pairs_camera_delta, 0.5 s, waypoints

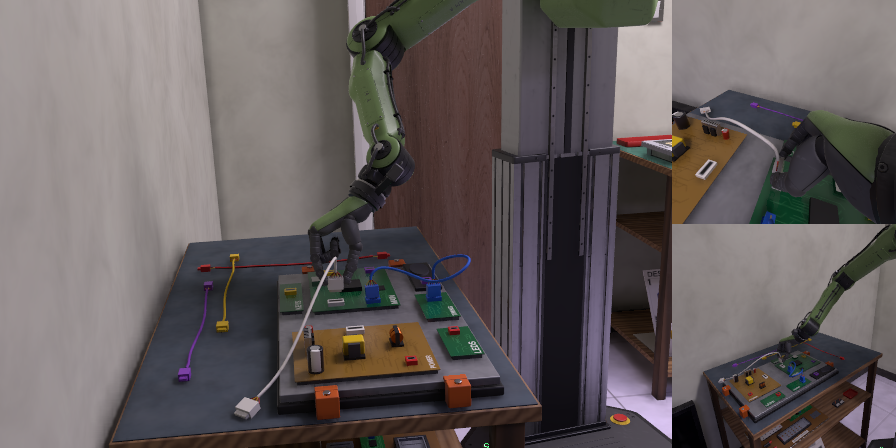R -3 87 1201, 4 99 -14, -100 3 -4, 11, tips 17 28 124, 18 61 126, 6 45 63, -10 43 56. Base. Camera 1271, -5 -96 -27

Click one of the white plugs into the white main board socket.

position x=-2 y=+8 z=+3 rotation rx=+0.6 ry=+0.8 rz=+0.1 grip=-11 thumb thumb_x=+3 thumb_y=+21 thumb_z=-7 index index_x=+1 index_y=-22 index_z=-9 middle middle_x=+0 middle_y=+0 middle_z=+0 ring ring_x=+0 ring_y=+0 ring_z=+0 | base forward=+0 left=+0 turn_left=+0.0
